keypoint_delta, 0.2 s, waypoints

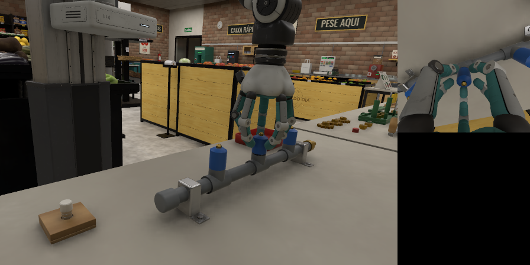R 137 146 525, 0 100 0, 86 0 -51, 43, tips 0 -29 147, 28 -9 147, 18 24 147, -18 24 147, -28 -9 147. Camera 243, 1 26 97, 100 -6 0

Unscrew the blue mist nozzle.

R500500500520500521480500480i499500499m500501500r500500500l499500499
